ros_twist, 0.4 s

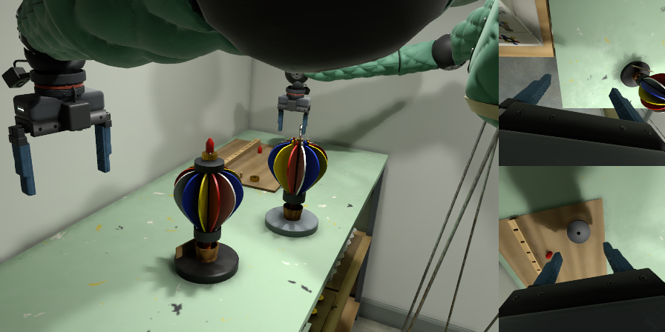R 809 -404 110, -1 1 -100, -96 -29 0, 77. L 579 620 291, 0 0 -100, 0 -100 0, 110. Base. Camera 14 948 547, 55 -76 -35, -80 -60 6

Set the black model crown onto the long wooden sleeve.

right_twist: {linear: {x: 0.020, y: -0.027, z: -0.080}, angular: {x: 0.00, y: 0.00, z: 0.00}}
right_gripper: {position: 0.077}
left_twist: {linear: {x: 0.000, y: 0.000, z: 0.000}, angular: {x: 0.00, y: 0.00, z: 0.00}}
left_gripper: {position: 0.110}
cmd_vel: {linear: {x: 0.000, y: 0.000}, angular: {z: 0.000}}
